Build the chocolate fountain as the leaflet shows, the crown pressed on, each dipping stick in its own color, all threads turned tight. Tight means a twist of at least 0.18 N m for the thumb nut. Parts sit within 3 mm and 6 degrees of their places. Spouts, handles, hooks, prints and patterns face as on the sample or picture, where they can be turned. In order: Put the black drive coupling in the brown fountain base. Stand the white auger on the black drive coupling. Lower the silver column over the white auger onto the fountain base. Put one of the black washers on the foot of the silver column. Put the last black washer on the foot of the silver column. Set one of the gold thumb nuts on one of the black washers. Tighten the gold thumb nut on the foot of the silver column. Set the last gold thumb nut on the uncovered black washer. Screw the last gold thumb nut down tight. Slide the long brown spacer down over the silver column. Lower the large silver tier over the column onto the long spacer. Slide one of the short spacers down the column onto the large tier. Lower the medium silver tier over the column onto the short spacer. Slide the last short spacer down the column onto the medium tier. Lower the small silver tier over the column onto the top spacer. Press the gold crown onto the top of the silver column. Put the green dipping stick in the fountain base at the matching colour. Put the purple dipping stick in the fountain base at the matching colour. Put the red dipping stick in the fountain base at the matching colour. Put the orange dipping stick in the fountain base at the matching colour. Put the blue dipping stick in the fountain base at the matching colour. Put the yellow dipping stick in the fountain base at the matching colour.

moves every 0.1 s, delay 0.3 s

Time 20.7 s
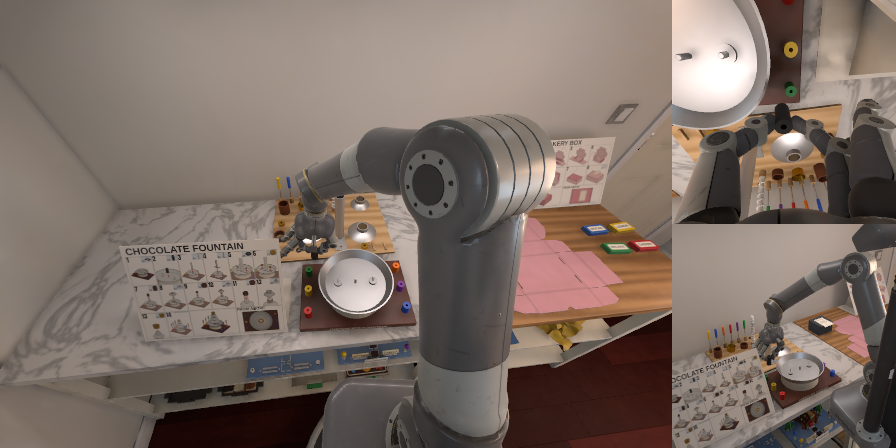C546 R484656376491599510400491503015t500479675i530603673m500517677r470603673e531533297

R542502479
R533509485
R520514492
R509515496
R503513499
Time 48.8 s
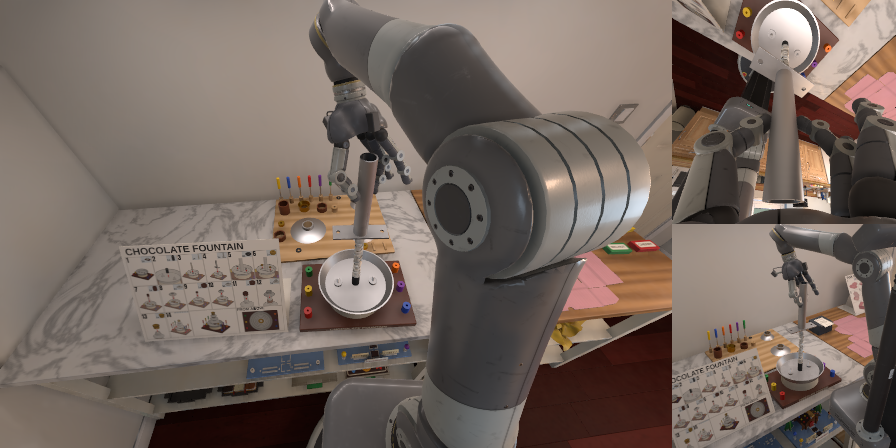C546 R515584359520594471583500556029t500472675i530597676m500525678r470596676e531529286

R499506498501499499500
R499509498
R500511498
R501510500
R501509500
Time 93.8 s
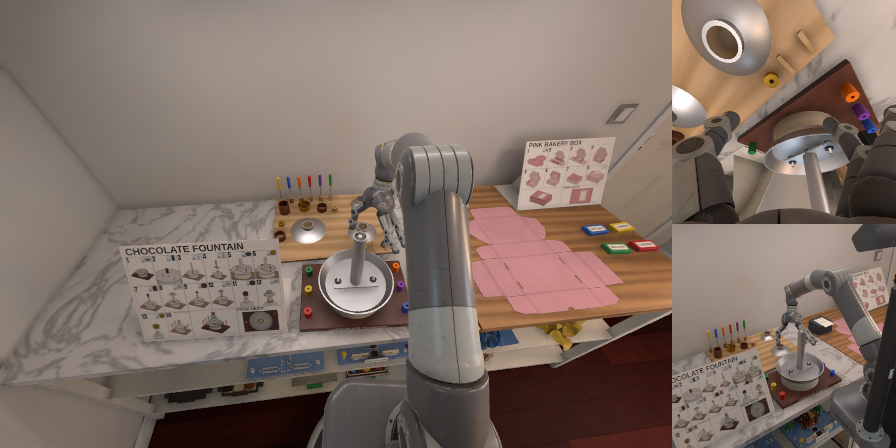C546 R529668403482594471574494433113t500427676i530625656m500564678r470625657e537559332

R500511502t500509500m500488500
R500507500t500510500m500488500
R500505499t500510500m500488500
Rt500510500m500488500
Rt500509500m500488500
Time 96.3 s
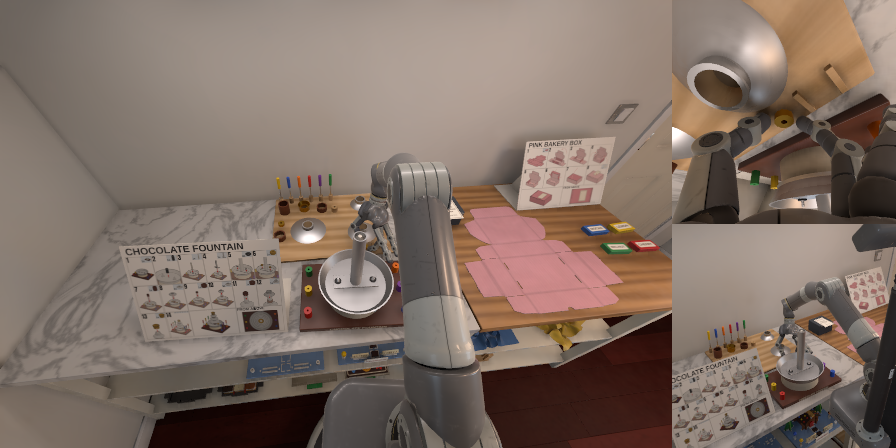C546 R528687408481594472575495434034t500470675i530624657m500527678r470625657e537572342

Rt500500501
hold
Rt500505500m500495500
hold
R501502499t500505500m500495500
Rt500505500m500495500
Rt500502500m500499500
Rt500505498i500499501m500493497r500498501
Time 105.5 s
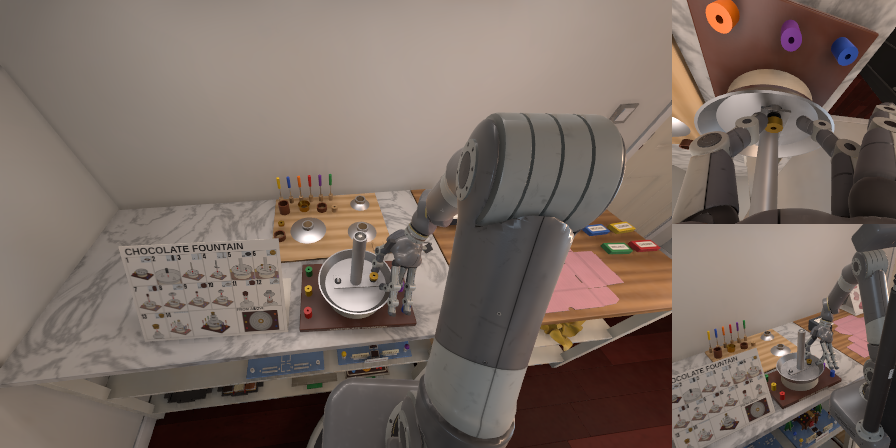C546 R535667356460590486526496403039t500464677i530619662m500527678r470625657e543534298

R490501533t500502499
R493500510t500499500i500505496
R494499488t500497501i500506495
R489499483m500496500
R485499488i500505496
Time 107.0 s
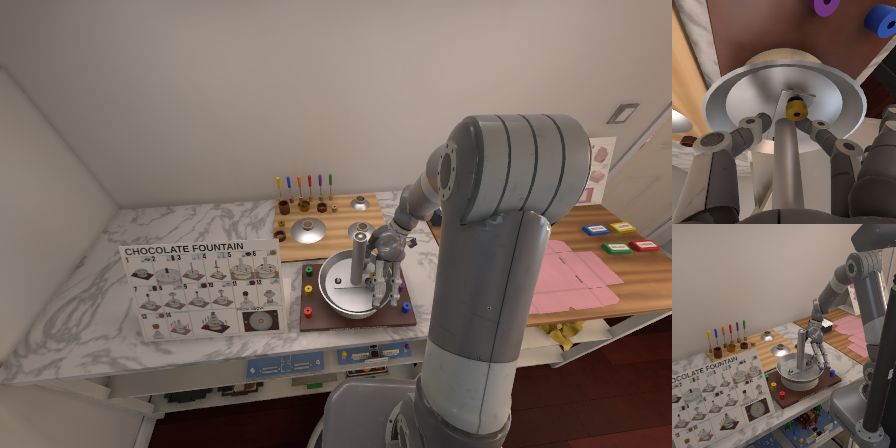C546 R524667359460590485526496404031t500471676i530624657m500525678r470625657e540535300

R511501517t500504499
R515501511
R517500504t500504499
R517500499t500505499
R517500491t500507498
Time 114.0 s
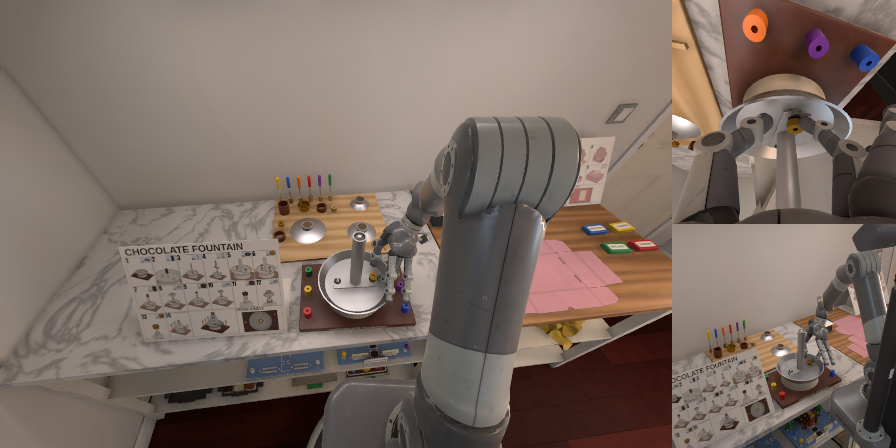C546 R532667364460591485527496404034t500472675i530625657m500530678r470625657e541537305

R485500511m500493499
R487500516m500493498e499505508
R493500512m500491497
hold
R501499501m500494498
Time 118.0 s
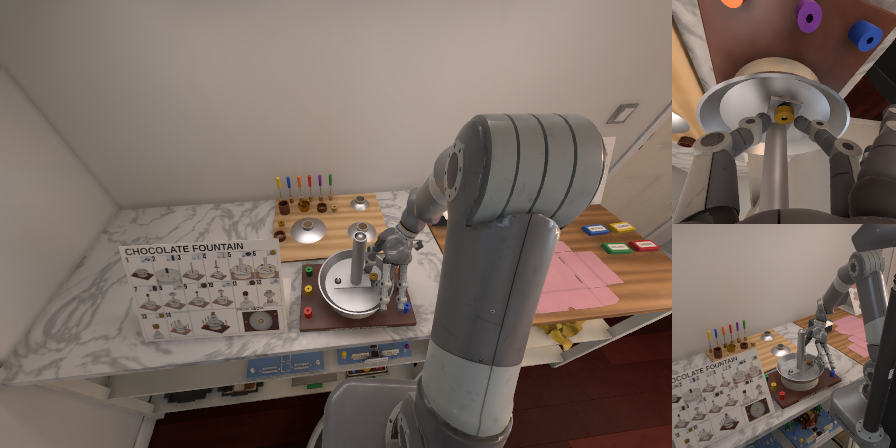C546 R528667359460590485528496404031t500471676i530625657m500525678r470625657e541535300

R500500501501482499500
R500501500500482499500
R499501501500483498500
R499500501501484498500
R500500501501485499500
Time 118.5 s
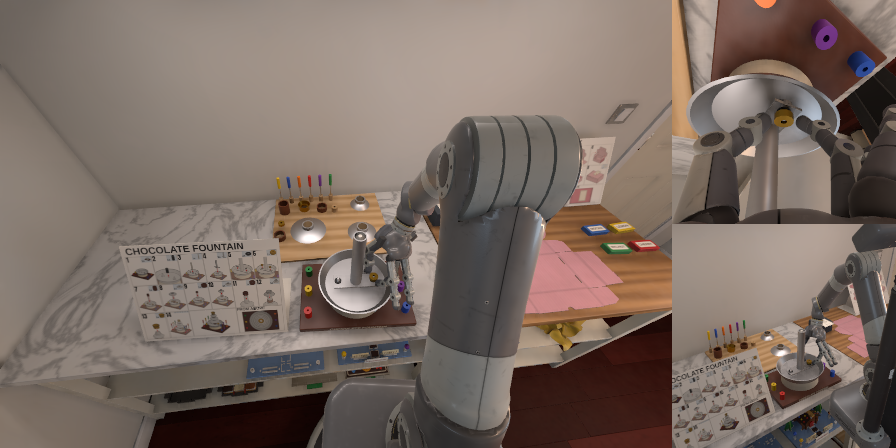C546 R530667360468592476554497416033t500471676i530625657m500527678r470625657e540537305

R500501500500490500500
R499501501500494500500
R500500500
hold
hold
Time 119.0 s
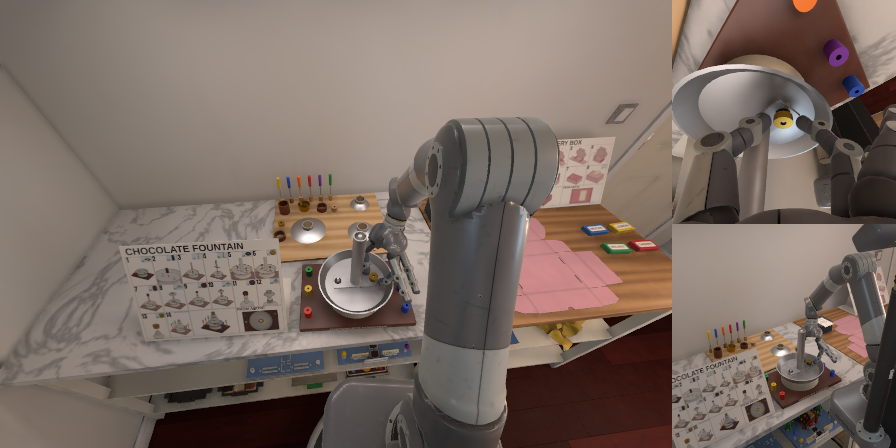C546 R530668360477592469575496434033t500471676i530625657m500527678r470625657e538538307

hold
hold
Rt500505500m500494500
hold
R500499500t500505500m500494500
Rt500505500m500499500
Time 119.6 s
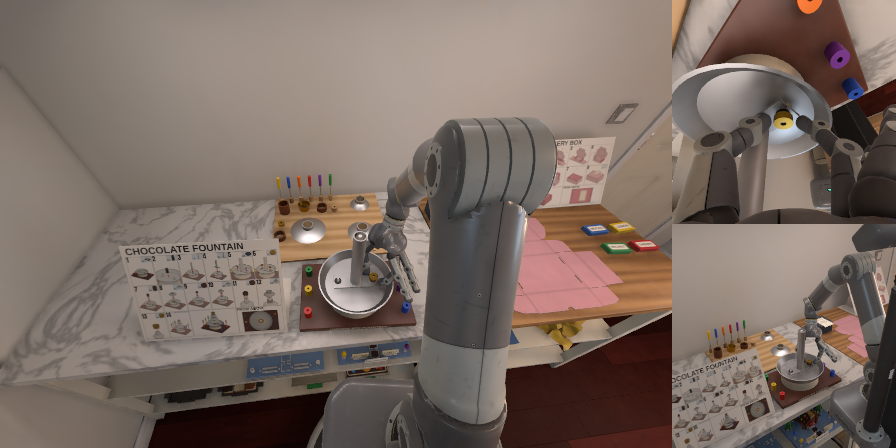C546 R530668360478592469577496436033t500471676i530625657m500527678r470625657e538538308

Rt500509497i500498502m500485495r500498501
Rt500521491i500493506m500467484r500495504
Rt500531484i500493506m500453471r500493506
Rt500532484i500492506m500452471r500492506
Rt500532484i500492506m500452471r500492506
Ri500492506r500492506
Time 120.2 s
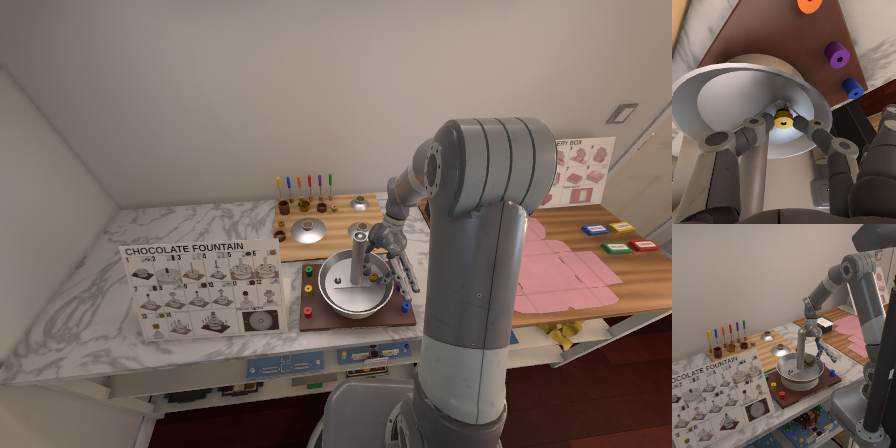C546 R530667360478592469577496436022t500476676i530623659m500521678r470622659e538538308

R501499500500502500500i500492505r500492505
R501499500500508500500i500492505r500492505
R501499500500514500500i500492505r500492505
R501499499500516500500i500492505r500492505
R502499499500516500500i500492504r500492504
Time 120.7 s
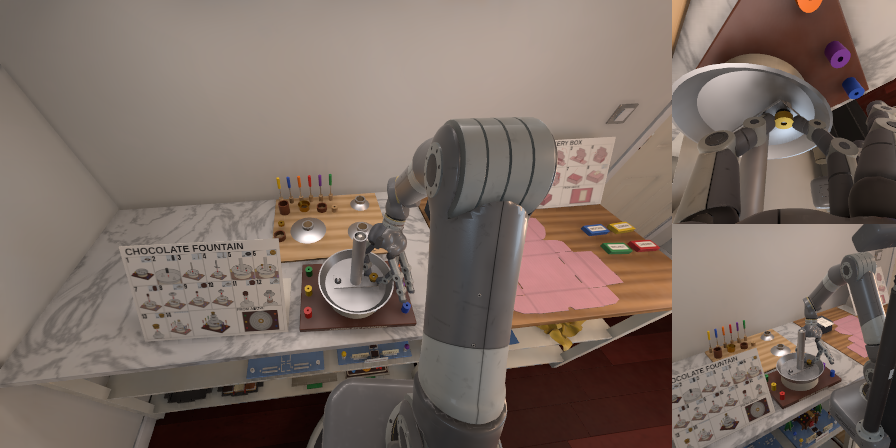C546 R530668360478592469576496435021t500477675i530610668m500521678r470610668e538538308

R502499500501516500500
R502499500501516500500m500453472r500496502
R502499500500516500500i500496501r500496502
R501499500500516500500
R501499500500516500500
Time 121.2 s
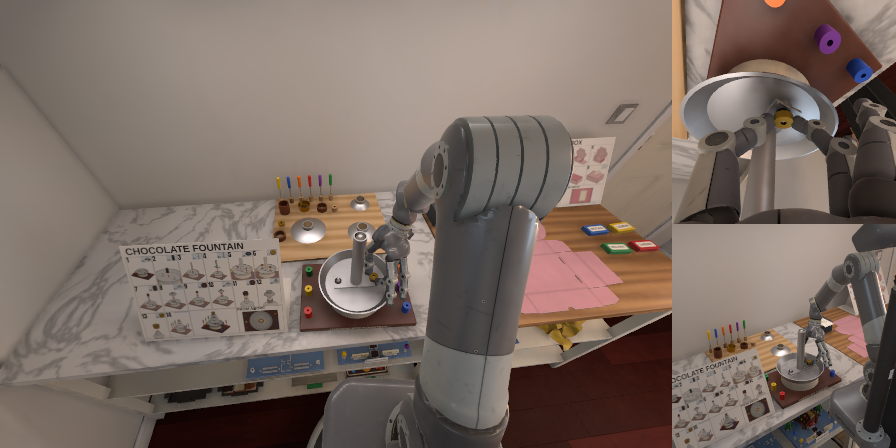C546 R529668359470592476555496416019t500477675i530598675m500519677r470598675e539536304

R501499500500514500500
R501499500500508500500
hold
hold
Rt500521491m500467484
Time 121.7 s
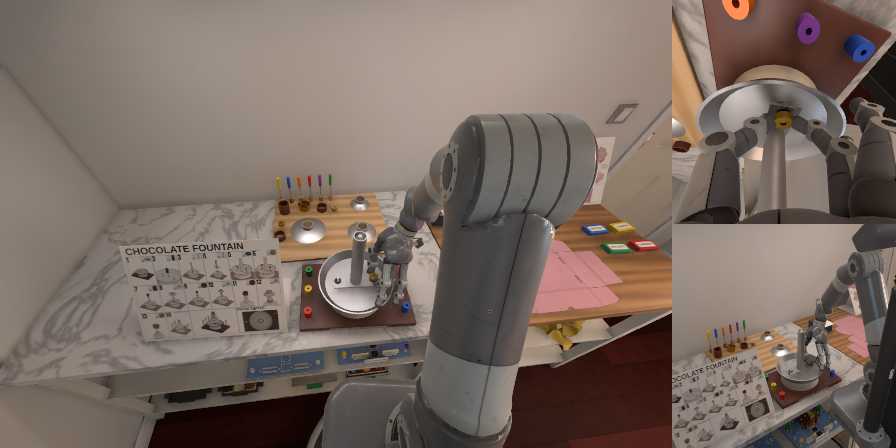C546 R530668359465592486528496404019t500477675i530594676m500519677r470595676e539534300

Rt500505498m500492497
Rt500499500m500501500
Rt500498500m500502500
Rt500497500m500502500
Rt500495500i500504498m500504500r500504498
Rt500495500i500515493m500505500r500516491
Rt500497501i500522488r500519489
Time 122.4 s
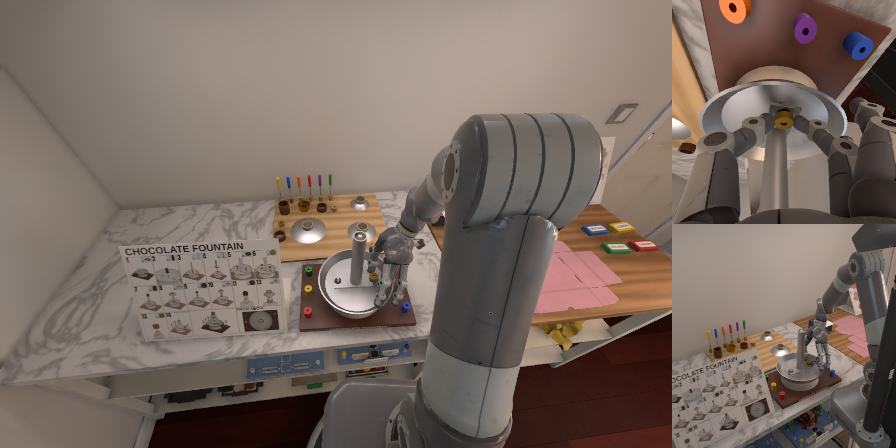C546 R530667360464593487526496404024t500475675i530594676m500522678r470595677e539534300

Ri500519488r500519488
Ri500515489r500514490
Ri500510492r500511492
Rr500507494
Ri500503497
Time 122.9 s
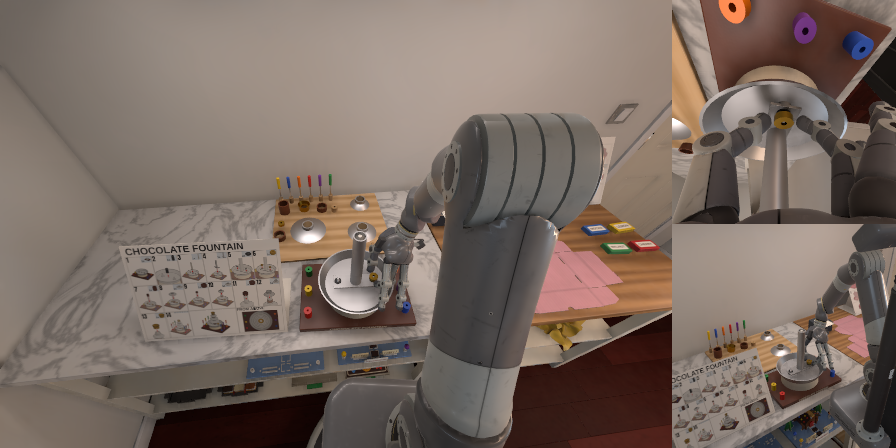C546 R530667360464593487526496404034t500470676i530615664m500527678r470615665e539534300

Ri500502498r500502498
hold
R500499498
R502498494499500503500e507499499
R505498492499500505500
R510499496
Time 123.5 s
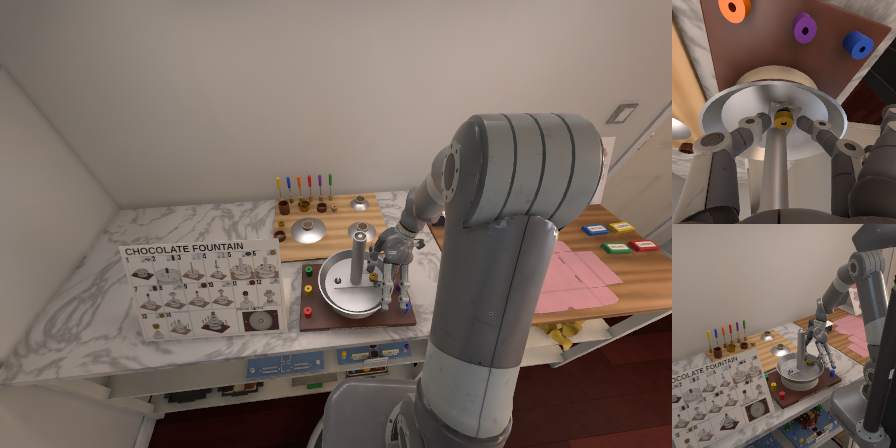C546 R530667359464593487526496404034t500470676i530624657m500528678r470624657e539534300

R514500495t500503499
R515500488
R513500487t500507498
R504500506t500509498
R494501526t500511497
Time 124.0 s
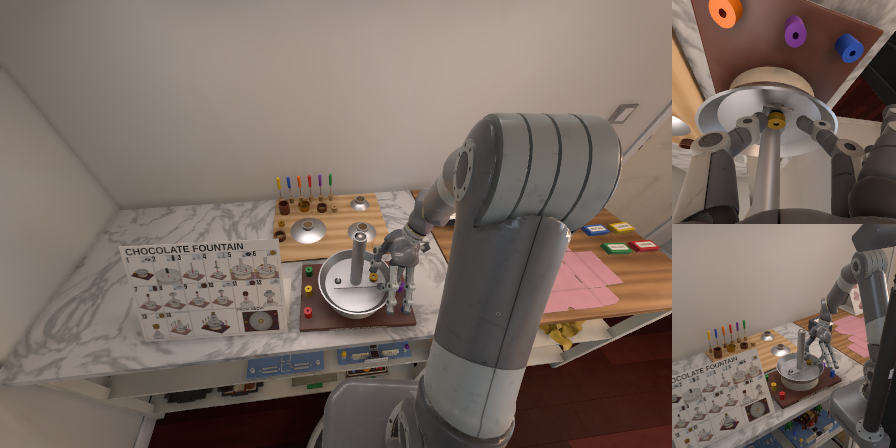C546 R533667357460591486526497404039t500465677i530624657m500528678r470624657e543534299

R490501537t500507498
R491500530t500501500
R494500504500500501500t500498501
R493500486t500497501m500494499
R488499484m500494499
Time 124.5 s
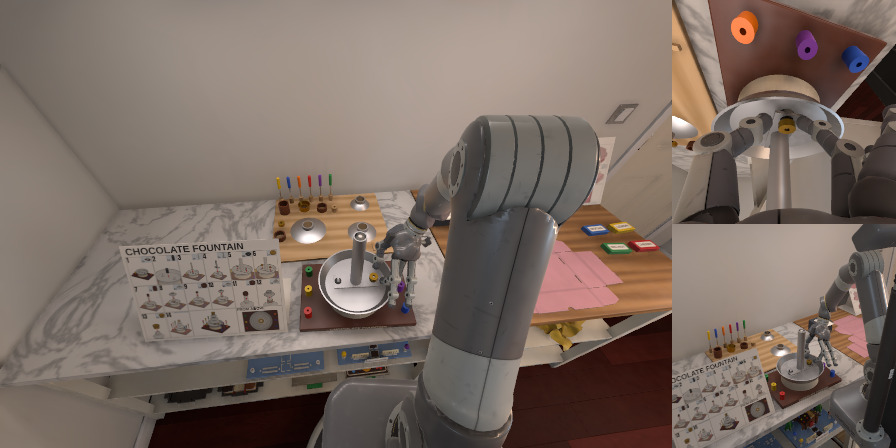C546 R534667364460591485526496404031t500473675i530624657m500528678r470624657e543537304

R485499490
R483500496
R483501502m500494499
R484500511
R488500511m500492498
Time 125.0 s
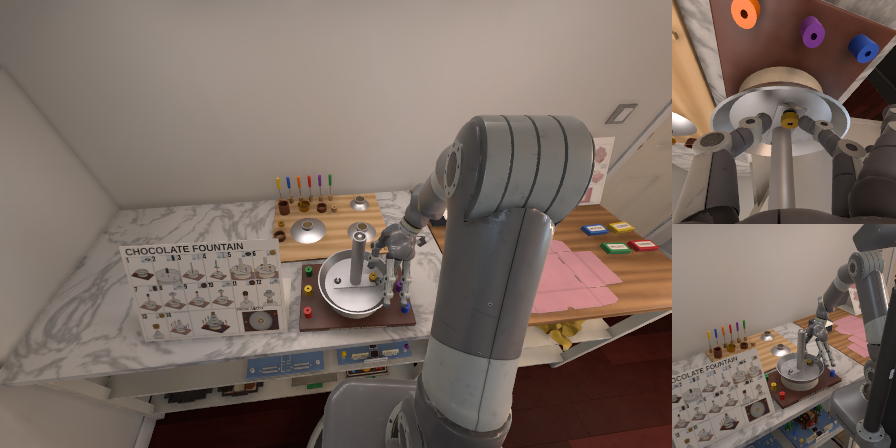C546 R530667362460590485527496404036t500471676i530624657m500530678r470624657e541536303

R499500491m500491498
R509500475m500491498
R512499483
R511500499m500502500
R509501506500497499500m500504501
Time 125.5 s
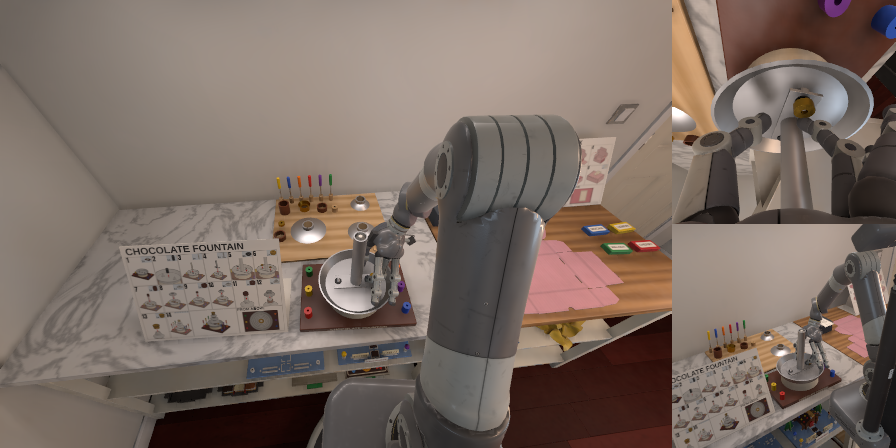C546 R524667362460590485526496404032t500471676i530624657m500526677r470624657e540536302

R507500503500494499500
R504500501500489499500m500503501
R501501502501485499500
R499501502501483499500
R500500501501482498500
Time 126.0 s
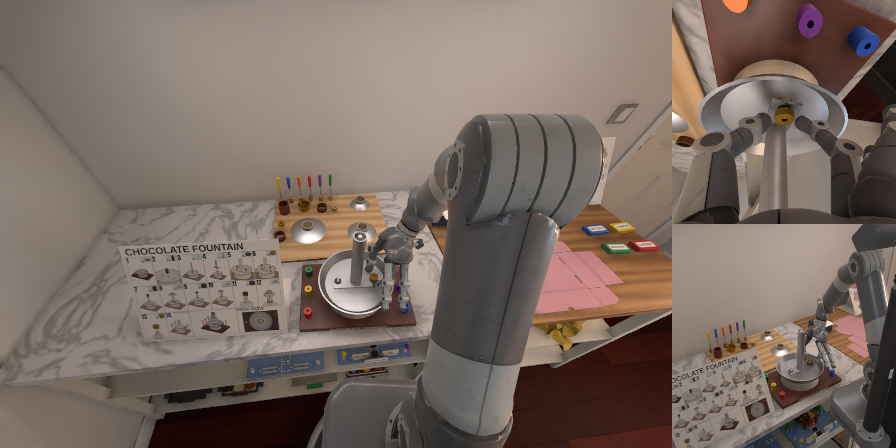C546 R529667359461591484530496405032t500471676i530624657m500526678r470624657e541535301

R500501500500482498500
R499501501500482499500
R499501501501484499500
R500500500501486499500
R499500500500490499500
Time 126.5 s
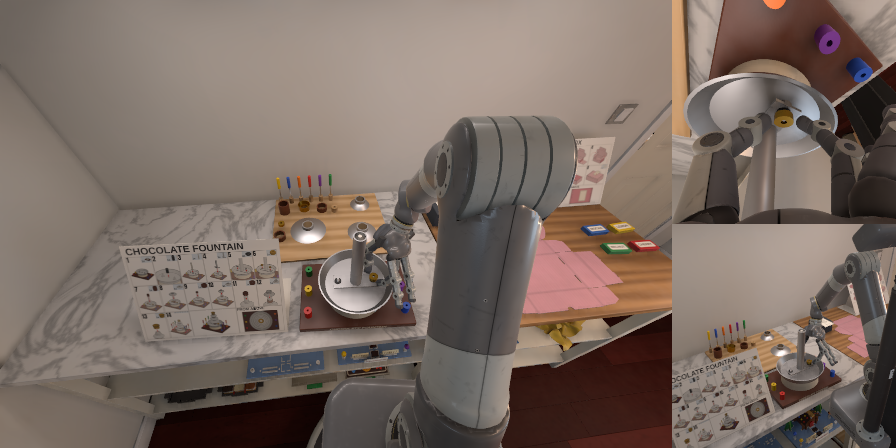C546 R530667360470592474559496420033t500471676i530624657m500527678r470624657e539537306

R499501501500494499500
hold
hold
hold
hold
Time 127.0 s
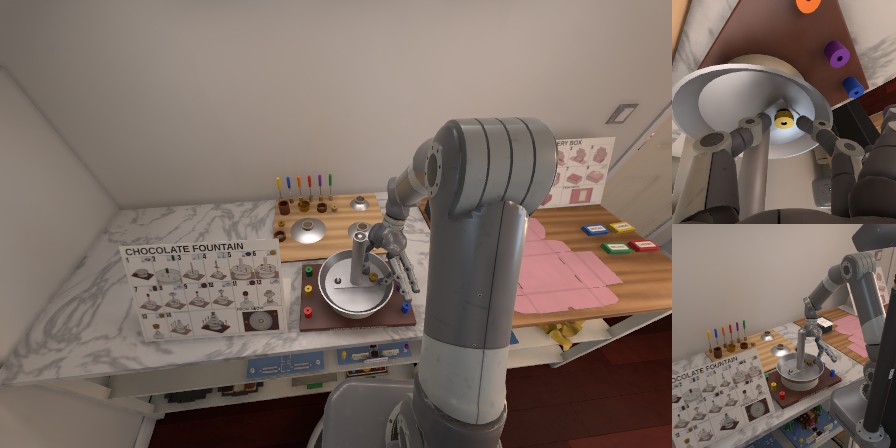C546 R529668360479592469576496436033t500471676i530624657m500527678r470624657e538538308

hold
R501499499t500504500m500495500
hold
Rt500504500m500495500
R500500500500501500500t500504500m500495500
R501500500500506500500t500499500m500495500
R501500499500513500500t500501500m500498500
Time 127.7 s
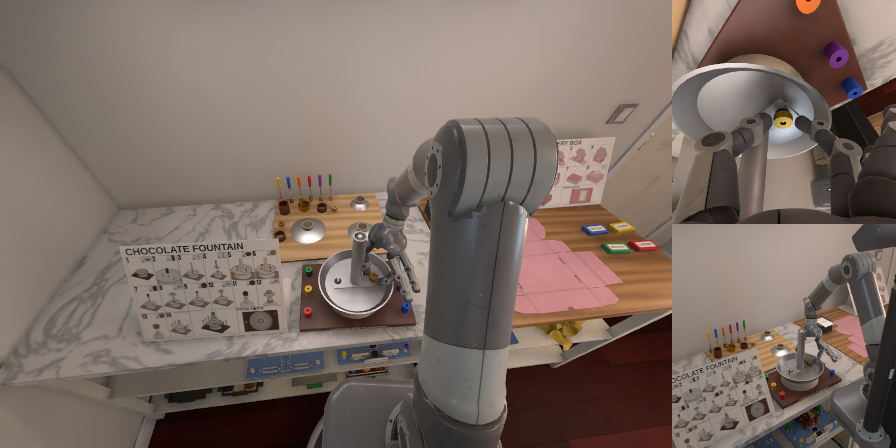C546 R530667360479593469576496436028t500473676i530624657m500524678r470624657e538538308

R501500499500516500500t500512496i500497503m500481492r500497503
R500500499500516500500t500526489i500494505m500464481r500493506
R500500499500515500500t500534483i500493506m500453471r500493506
R500499499500515500500t500533484i500492506m500454472r500492506
R501499499500516500500i500492506r500492506
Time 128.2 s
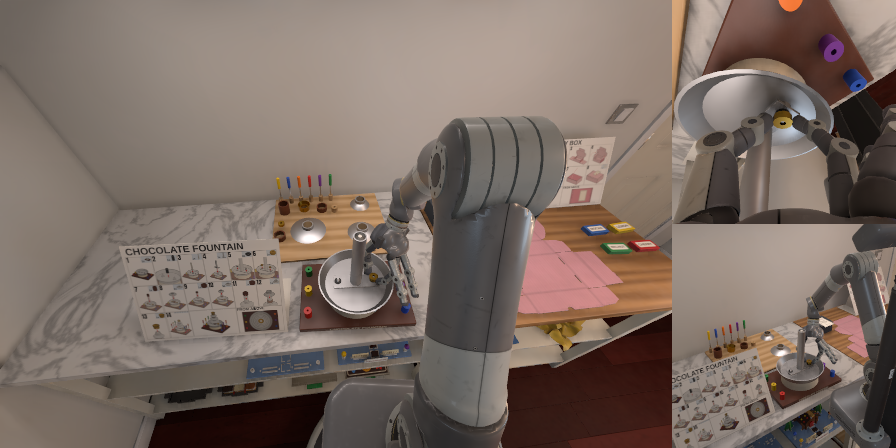C546 R530668360474593473565496424023t500474676i530624657m500521678r470624657e538537306

R500499499500516500500i500492506r500492506
R499499498500516500500i500492505r500492505
R499499499500515500500i500492505r500492505
R499499499500509500500i500492505r500492505
Ri500492505r500492505
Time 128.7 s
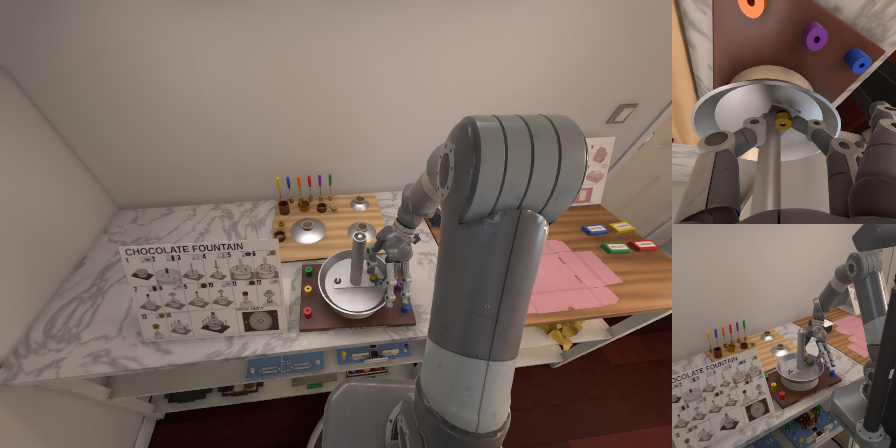C546 R530668360467593481540496408019t500477675i530612666m500519677r470612667e539535302

R500499500i500492504
hold
Ri500496502r500499500
Ri500496501
hold
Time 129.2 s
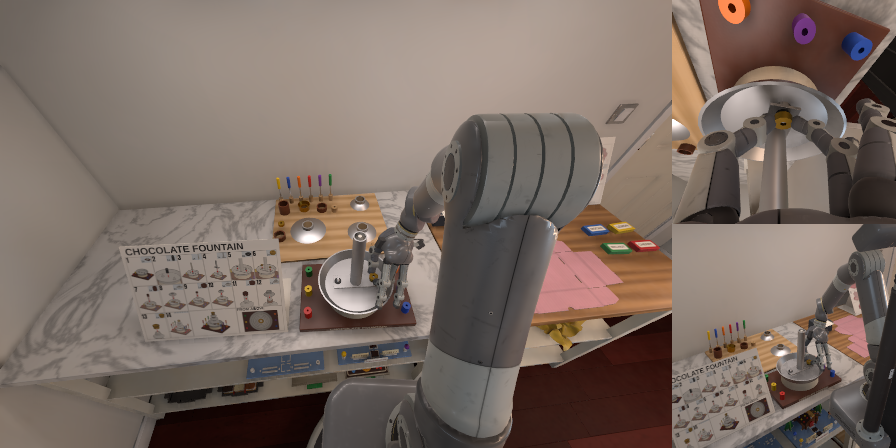C546 R530668359465593486527496404019t500477675i530600674m500519677r470600674e539534300

R500498500i500498501m500455473r500497501
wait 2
Rt500516494m500475489
Rt500500501m500499500r500502499
Rt500498500m500501500
Rt500498500m500502500
Rt500497499m500503499
Ri500502499m500503499r500502499
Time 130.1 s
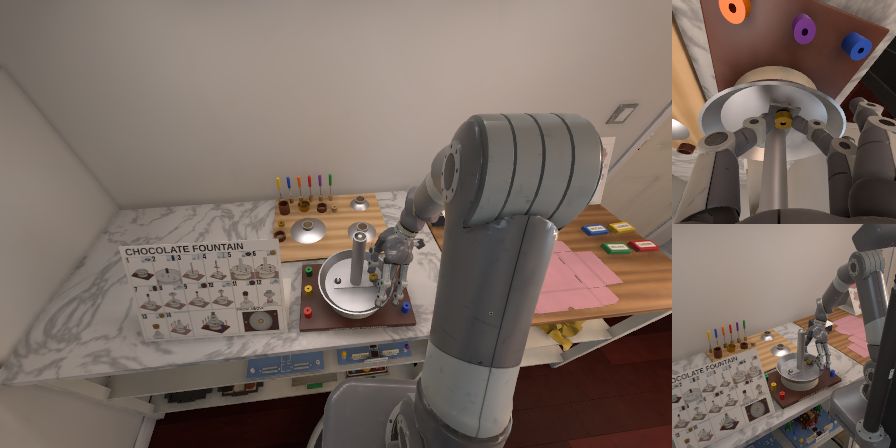C546 R530667359465593486527496404022t500475676i530594676m500521678r470597675e539534300

Rm500503500
Rt500499500i500512493m500503501r500511494
R500500500500499500500t500499501i500517491r500518489
R500500500500497500500t500498501i500517490m500502501r500518488
R499500500500493500500i500515490r500514489
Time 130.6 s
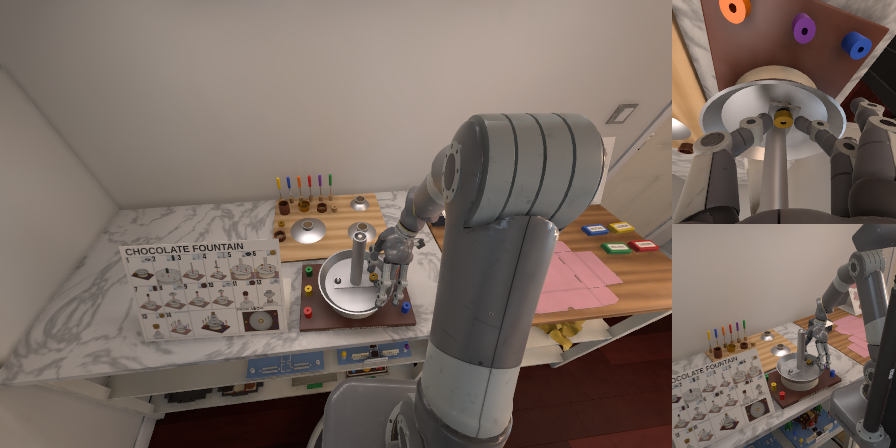C546 R530667359465593486526496404029t500472675i530596676m500525677r470600674e539534300

R499500501500488500500i500513490r500509493
R500500501500484500500i500510492m500501500r500506495
R500500501500483500500
R500500501500482500500e503505508
R499500501500482500500r500501499
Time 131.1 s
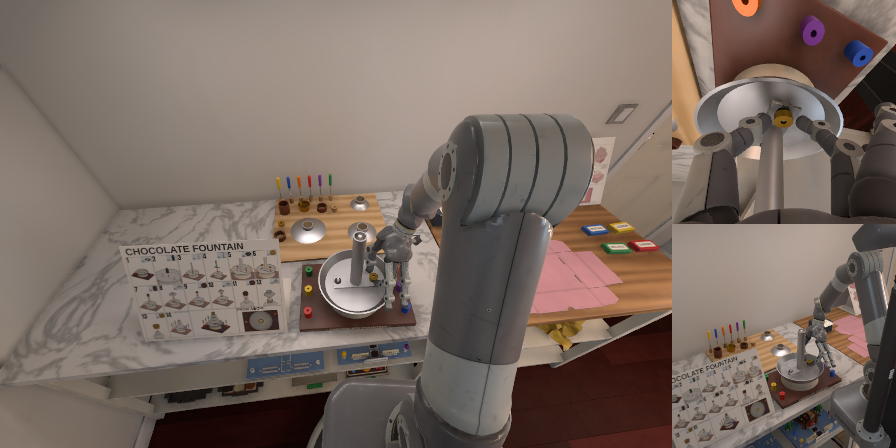C546 R530667360467593482540496408032t500471676i530620661m500527678r470622659e539535301

R500500501500483500500i500501499
R499500501500483500500
R499500501500487500500
R500500500500492500500
R500500500500495500500
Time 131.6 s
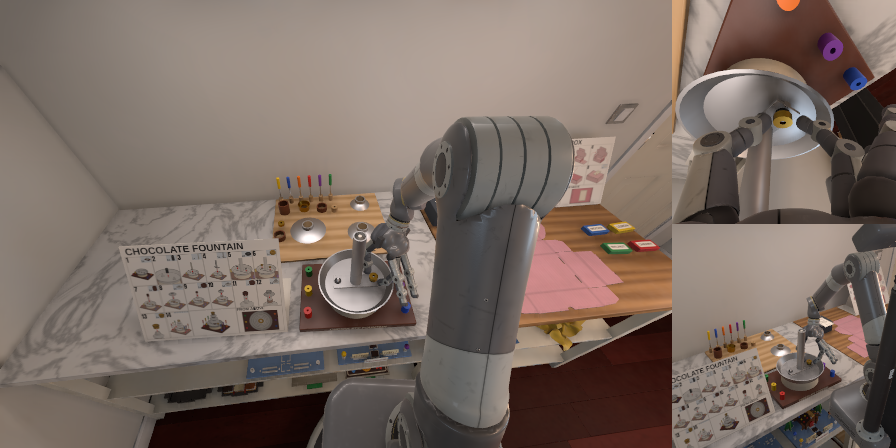C546 R530667360475593472568496427033t500471676i530624657m500527678r470624657e539537305

hold
hold
hold
hold
hold
